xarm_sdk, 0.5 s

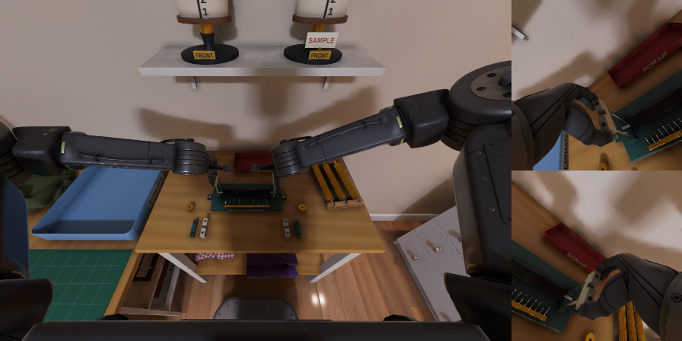R 495 -70 144, 0 0 -100, 100 -10 0, 56, tips 13 4 105, 20 73 105, 5 72 106, -8 34 56, -18 33 50. L 496 144 144, 0 0 -100, -100 -10 0, 52, tips 13 -9 105, 20 -77 105, 5 -69 105, -8 -34 51, -18 -34 46. Base. Head 0 49. Camera 133 1 587, 66 0 -75, 0 -100 0
right.set_servo_cartesian([495.2, -70.3, 143.7, 179.9, 0.0, 84.3])
right.set_gripper_position(589)
right.move_thumb(13.0, 4.4, 104.7)
right.move_index(20.2, 73.2, 105.5)
right.move_middle(5.1, 72.4, 105.7)
right.move_ring(-8.3, 33.6, 55.6)
right.move_little(-18.0, 33.1, 49.7)
left.set_servo_cartesian([495.7, 143.9, 143.9, -180.0, 0.0, -84.4])
left.set_gripper_position(546)
left.move_thumb(13.0, -8.8, 104.8)
left.move_index(20.1, -77.0, 105.2)
left.move_middle(5.3, -69.3, 105.1)
left.move_ring(-8.0, -34.4, 51.0)
left.move_little(-18.1, -33.7, 46.3)
base.move(0.0, 0.0, 0.0)
head.move(0.1, 48.8)

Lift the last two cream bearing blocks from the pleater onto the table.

right.set_servo_cartesian([403.5, -68.9, 121.2, 179.9, 0.1, 84.3])
right.set_gripper_position(337)
right.move_thumb(14.8, 24.1, 102.9)
right.move_index(19.3, 60.9, 104.6)
right.move_middle(5.1, 61.8, 103.5)
right.move_ring(-8.3, 33.6, 52.2)
right.move_little(-17.0, 33.1, 46.8)
left.set_servo_cartesian([404.0, 140.9, 121.1, -180.0, 0.0, -84.5])
left.set_gripper_position(392)
left.move_thumb(12.8, -13.0, 104.6)
left.move_index(19.9, -71.9, 106.0)
left.move_middle(5.3, -69.2, 104.6)
left.move_ring(-8.0, -35.3, 50.2)
left.move_little(-17.3, -33.7, 45.4)
base.move(0.1, 0.0, 0.0)
head.move(0.2, 48.8)
